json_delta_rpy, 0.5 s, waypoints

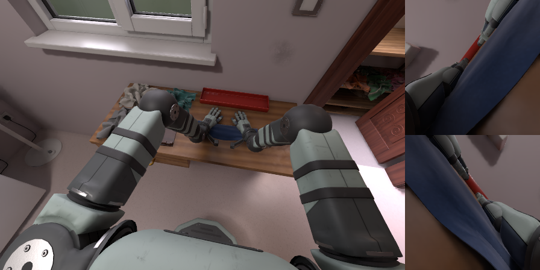R 637 -86 764, 41 12 -91, 88 23 43, 25, tips 48 87 63, 22 120 83, 3 129 85, -15 122 81. L 640 46 765, 42 -12 -90, -87 23 -44, 24, tips 46 -87 62, 23 -120 81, 4 -129 86, -15 -122 82. Base. Head 10 55. Camera 125 12 1411, 56 10 -82, 17 -98 0

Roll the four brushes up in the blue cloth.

{"right": {"position": {"x": 17.8, "y": 0.0, "z": -2.8}, "rotation": {"roll": -0.2, "pitch": -0.1, "yaw": -0.1}, "thumb": {"thumb_x": -0.7, "thumb_y": 0.8, "thumb_z": -0.8}, "index": {"index_x": 1.0, "index_y": 2.7, "index_z": -2.8}, "middle": {"middle_x": 0.0, "middle_y": 0.1, "middle_z": -0.2}, "ring": {"ring_x": 0.2, "ring_y": -0.3, "ring_z": 0.4}}, "left": {"position": {"x": 18.2, "y": -0.2, "z": -2.5}, "rotation": {"roll": 0.0, "pitch": -0.1, "yaw": 0.0}, "thumb": {"thumb_x": 0.3, "thumb_y": -0.3, "thumb_z": 0.2}, "index": {"index_x": 0.1, "index_y": 0.3, "index_z": 0.5}, "middle": {"middle_x": 0.1, "middle_y": 0.0, "middle_z": 0.0}, "ring": {"ring_x": 0.2, "ring_y": 0.4, "ring_z": 0.6}}, "base": {"forward": -0.2, "left": 0.0, "turn_left": 0.0}}
